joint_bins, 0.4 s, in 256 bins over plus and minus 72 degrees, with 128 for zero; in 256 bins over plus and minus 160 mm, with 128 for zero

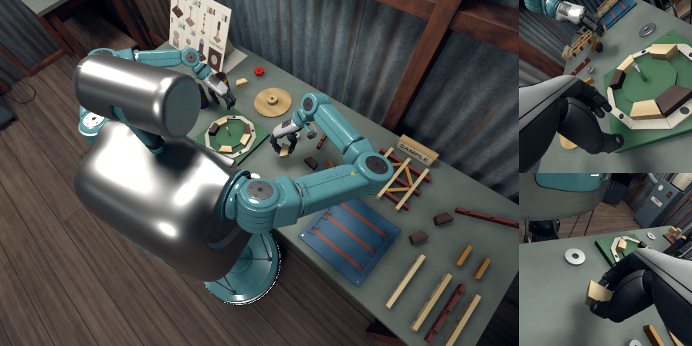R joints 72 44 -79 102 106 -76 -49, 364 -139 101, -20 -13 -97, -27 96 -7, 23, tips 15 29 124, 21 67 126, 4 67 125. L joints 89 51 -103 91 121 -51 -65, 464 196 92, -1 -1 -100, -2 100 -1, 41, tips 15 -19 124, 22 -74 126, 4 -74 125. Torso joints 361. Base. Camera -102 -403 967, 35 31 -88, 48 -87 -12

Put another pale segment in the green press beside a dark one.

127 128 128 137 111 147 162 22 128 128 128 128 128 128 128 128 128 135 129 118 131 117 147 161 107 128 128 128 128 128 128 128 128 128 129 128 128 128
